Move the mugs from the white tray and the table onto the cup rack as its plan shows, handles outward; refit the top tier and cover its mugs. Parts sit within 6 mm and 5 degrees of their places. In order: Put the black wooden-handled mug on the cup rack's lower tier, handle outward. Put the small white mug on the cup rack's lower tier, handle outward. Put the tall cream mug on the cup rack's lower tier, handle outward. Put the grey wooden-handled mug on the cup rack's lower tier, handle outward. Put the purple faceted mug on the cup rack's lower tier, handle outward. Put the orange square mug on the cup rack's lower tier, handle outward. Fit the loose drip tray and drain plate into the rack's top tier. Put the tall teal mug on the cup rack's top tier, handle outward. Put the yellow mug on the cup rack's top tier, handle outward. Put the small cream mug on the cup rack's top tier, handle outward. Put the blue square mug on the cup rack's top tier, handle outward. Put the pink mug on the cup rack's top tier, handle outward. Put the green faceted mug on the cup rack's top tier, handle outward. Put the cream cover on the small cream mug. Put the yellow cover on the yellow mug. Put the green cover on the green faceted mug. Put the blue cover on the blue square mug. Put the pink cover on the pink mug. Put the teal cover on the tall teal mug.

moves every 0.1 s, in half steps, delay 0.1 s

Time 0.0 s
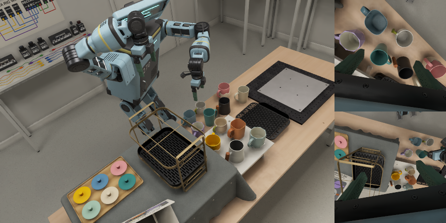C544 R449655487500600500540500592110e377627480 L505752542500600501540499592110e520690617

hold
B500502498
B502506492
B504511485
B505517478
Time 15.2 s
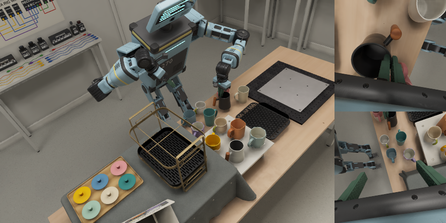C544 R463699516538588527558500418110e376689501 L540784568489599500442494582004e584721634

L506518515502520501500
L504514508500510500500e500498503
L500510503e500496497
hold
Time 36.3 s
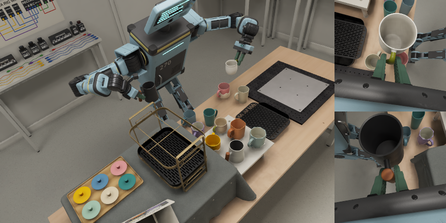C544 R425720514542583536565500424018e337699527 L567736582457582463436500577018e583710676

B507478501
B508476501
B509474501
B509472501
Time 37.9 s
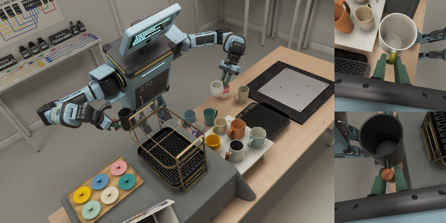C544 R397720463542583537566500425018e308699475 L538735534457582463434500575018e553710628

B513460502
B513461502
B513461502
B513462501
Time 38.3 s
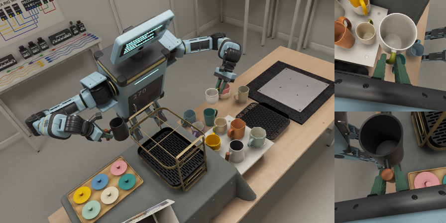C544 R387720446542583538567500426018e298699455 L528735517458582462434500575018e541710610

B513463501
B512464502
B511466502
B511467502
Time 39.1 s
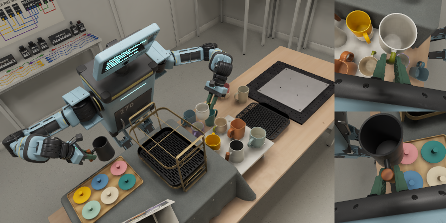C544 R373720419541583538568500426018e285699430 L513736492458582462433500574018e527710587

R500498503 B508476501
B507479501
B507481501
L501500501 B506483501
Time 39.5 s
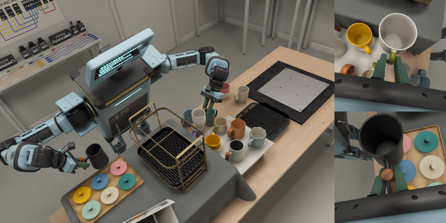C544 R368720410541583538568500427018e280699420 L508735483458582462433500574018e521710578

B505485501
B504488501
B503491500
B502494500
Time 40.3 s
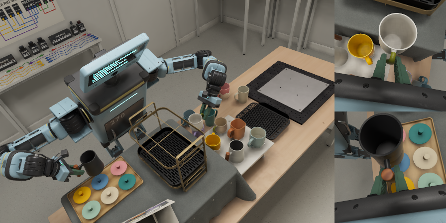C544 R364720402541583538568500427018e276699412 L504735475458582462433500574018e516710570

hold
hold
R513500495 L504496490
R534500490 L510490477
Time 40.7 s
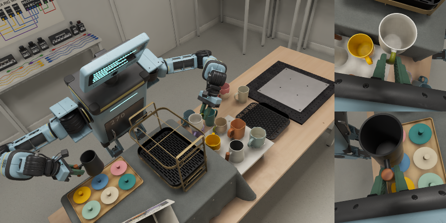C544 R364720402541583538568500427018e276699412 L504736475458582462433500574018e516710570

R563500482 L521482457
R587500473 L530474438500498500500
R606500467 L537466418
R620500464 L541462408
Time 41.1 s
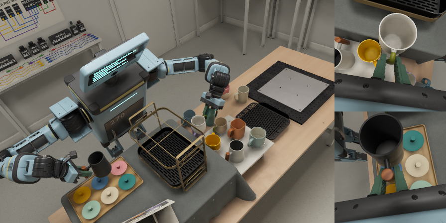C544 R376720398541583538568501427018e285697401 L508732467458582462432500574018e519711560

R630500462 L539464413500498500500
R627500462499502499500e612488434 L532472429
R616500468 L523478451
R598498473 L514486472499498499500
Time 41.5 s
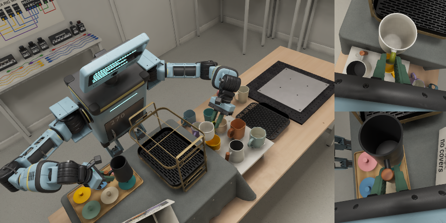C544 R403721390541583539568501427018e308695384 L516724448458582462432499573018e521709538

R570500480 L506494487
R542498487 L501498496
R517498494
R504498498
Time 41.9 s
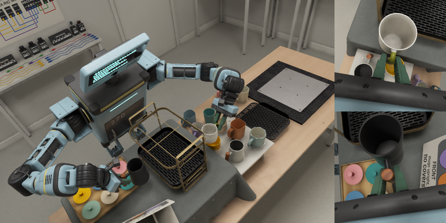C544 R419720386541583538568500426018e324694378 L518723445459582461431500573018e520708534

hold
hold
hold
hold
R505498507 L494500495
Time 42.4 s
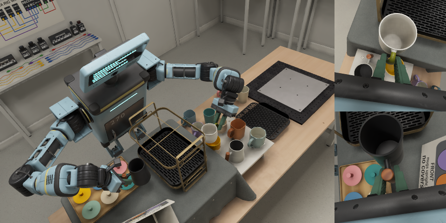C544 R420720386541583538568500426018e324694378 L518722445459582461431500573018e520707534

R512496514 L487500488499500501500
R524494524 L473500476
R536492535 L463500466
R543494542 L456500460
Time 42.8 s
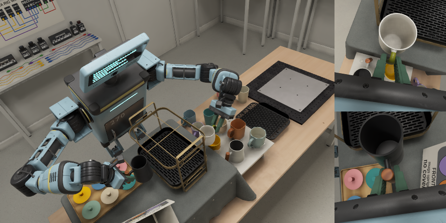C544 R424719390541583538568500426018e326694377 L514723441459582460431500573018e520708532

R546496545e541488494 L453498457
R550498546e545486495 L448498456499500501500
R549498545 L450500457
R547502543 L454502458
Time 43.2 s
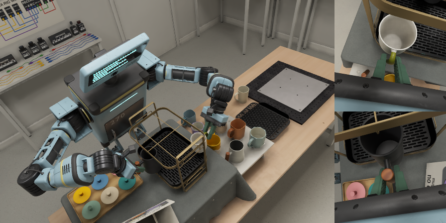C544 R434719399541583538568500426018e336691376 L504722431458582460431500573018e519708524

R541508538 L459508462
R531512528 L469514472
R522518520 L478520483
R510522512 L488524492
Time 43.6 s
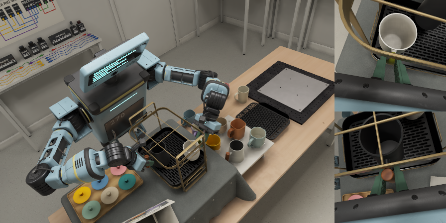C544 R442721406541583538568500426018e345691376 L496725424458582460431500573018e516709517

R503524506 L496522496
R501518501 L499518499
R500510500 L499512499
R500504500
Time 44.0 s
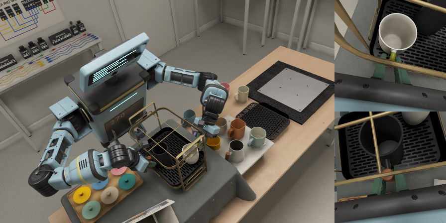C544 R443725408541583538568500426018e346693376 L495729423458582460431500573018e516711517

hold
hold
R499504499 L500502503
R500506497 L500504503
R500504497 L501504501
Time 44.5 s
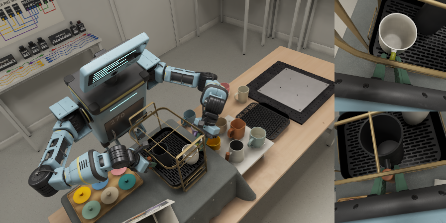C544 R443726407541583538568500426018e346694375 L495730423458582460431500573018e516712517

R501502499500498500519 L501502501501500499517
R500502500 L500502500
hold
hold
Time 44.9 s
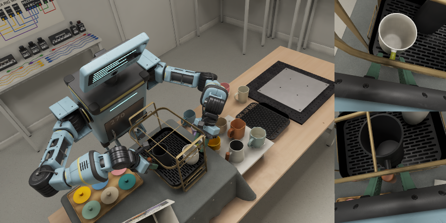C544 R443727407541583539568500427037e346694375 L495730423459582461431500573035e516712517

L501500501
R497496497 L503496503
R493490493 L506492505
R485480487 L512484511
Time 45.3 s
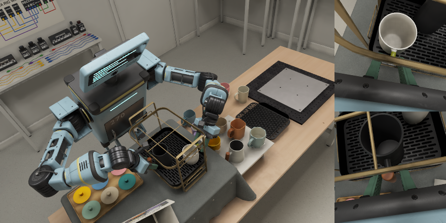C544 R443726407541583539568500427037e346694375 L495730424459582461431500573035e516712517

R476470478 L518476516
R469454472500502500500e470476503 L525464526
R467440467 L531454531
R475420474500504500500 L533438533
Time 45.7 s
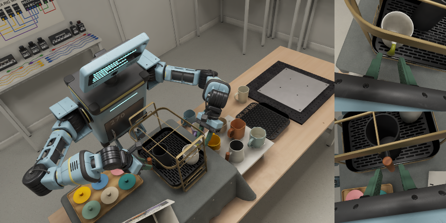C544 R437718402541583538568500426037e341691376 L500724428459582461431500573035e517709520

R489406485500508500500 L531430528
R507396501500512500500 L522428520e503456503
R526396516500516500500 L513436512
R545412531500524500500 L506452505
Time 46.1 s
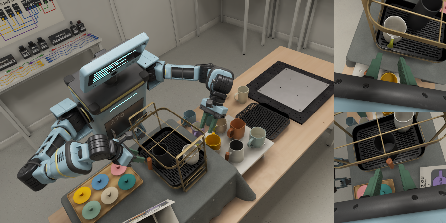C544 R436697400544582535562500422037e340683377 L505709433459582460431500572035e519702522

R563436544500532500497 L501470501
R580462557499540499500e559442521 L499484499
R592482565499548499500e566440528
R598494571500552497500e580440538
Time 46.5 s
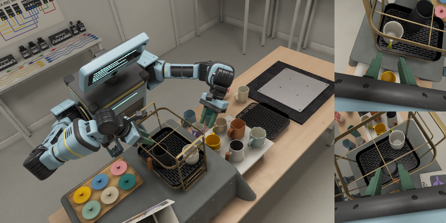C544 R451685410551583523540500408034e352671380 L505703434459582461431500573035e518697521

R602498572498554496500
R601500571497554497500
R597500569500552497500
R588500564500548497500
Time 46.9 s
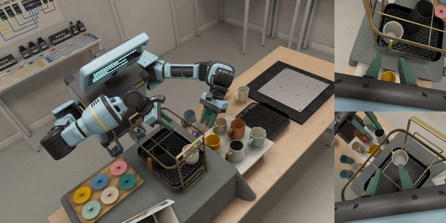C544 R473685426556583501501500400034e371658391 L505703434459582461431500573035e518697521

R572500552499540499500
R550500537499528499500 L500500500
R531502523500518497500
R513500509500510497500
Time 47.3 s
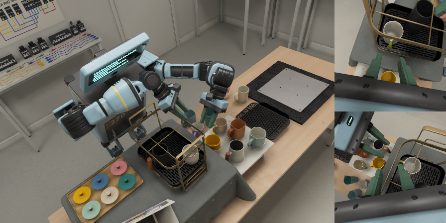C544 R487685436555582486475500403034e389651406 L506703434459582461431500573035e518697521

R504500501
hold
hold
hold
B500503503
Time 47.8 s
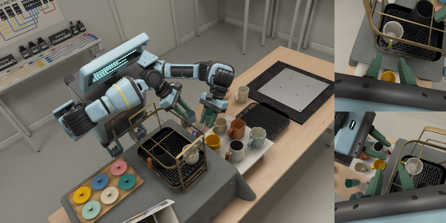C544 R488685437555582484472500404034e391650409 L505703434459582461431500573035e518697521

B500507509
B500511515
B499515521
B499519526
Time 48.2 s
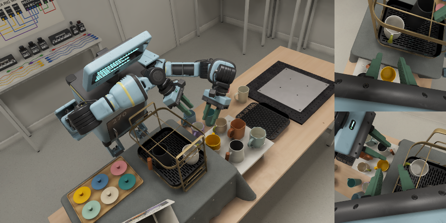C544 R492685442556582486475501403034e395650411 L510703440460582459429500570035e520697526

B499524532
B499527537
B498530541
B498532544
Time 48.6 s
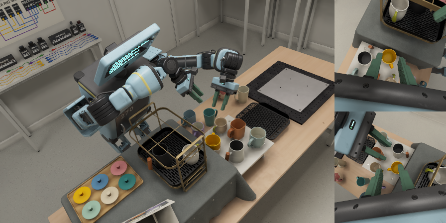C544 R506685462557582492486501401034e411650419 L524703461464582455422500563035e525697546

B498534546
B498536549
B498537551
B498537551
